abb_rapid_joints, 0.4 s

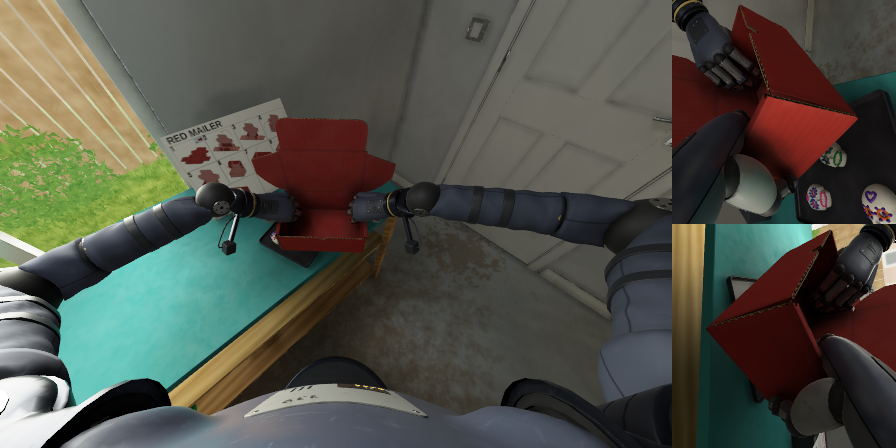R joints 77 46 -100 108 61 -29 -26, 540 -77 933, 53 2 -85, -1 100 1, 3, tips 17 38 123, 25 56 124, 4 57 123, -13 57 122, -27 58 109. L joints 50 53 -65 109 -107 42 125, 539 143 933, 53 -3 -85, 2 100 -2, 3, tips 14 -37 122, 16 -55 123, 5 -56 123, -13 -56 122, -27 -58 109. Torso joints 745. Base. Head 0 53. Camera 125 0 1448, 60 0 -80, 0 -100 0
T_ROB_R: MoveAbsJ [77.5,45.8,-99.7,108.3,60.8,-28.5,-26.0], vmax, fine, tool0;
T_ROB_R: g_MoveTo 3.1;
T_ROB_R: Set_thumb [17.0,38.5,122.9];
T_ROB_R: Set_index [25.5,56.4,124.0];
T_ROB_R: Set_middle [4.4,56.7,123.1];
T_ROB_R: Set_ring [-12.7,56.7,121.8];
T_ROB_R: Set_little [-27.5,57.5,108.9];
T_ROB_L: MoveAbsJ [50.0,53.3,-64.8,108.6,-106.9,41.5,125.2], vmax, fine, tool0;
T_ROB_L: g_MoveTo 3.4;
T_ROB_L: Set_thumb [14.4,-37.2,122.5];
T_ROB_L: Set_index [16.4,-55.1,123.4];
T_ROB_L: Set_middle [4.6,-56.2,123.4];
T_ROB_L: Set_ring [-12.6,-56.4,121.5];
T_ROB_L: Set_little [-27.3,-57.7,108.9];
Set_torso [745.0];
Set_base [0.0,0.0,0.0];
Set_head [0.0,52.8];

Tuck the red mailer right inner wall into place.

T_ROB_R: MoveAbsJ [77.4,45.7,-99.6,108.4,60.5,-28.7,-25.7], vmax, fine, tool0;
T_ROB_R: g_MoveTo 0.4;
T_ROB_R: Set_thumb [19.6,74.6,101.8];
T_ROB_R: Set_index [20.5,40.2,115.9];
T_ROB_R: Set_middle [4.7,47.8,119.0];
T_ROB_R: Set_ring [-12.7,52.9,120.1];
T_ROB_R: Set_little [-27.5,58.1,108.9];
T_ROB_L: MoveAbsJ [49.9,53.4,-64.7,108.8,-107.3,41.2,125.6], vmax, fine, tool0;
T_ROB_L: g_MoveTo 0.0;
T_ROB_L: Set_thumb [18.7,-72.3,103.4];
T_ROB_L: Set_index [19.3,-39.2,116.4];
T_ROB_L: Set_middle [4.9,-48.9,119.8];
T_ROB_L: Set_ring [-11.7,-49.9,119.0];
T_ROB_L: Set_little [-27.6,-57.8,108.7];
Set_base [0.3,0.0,14.3];
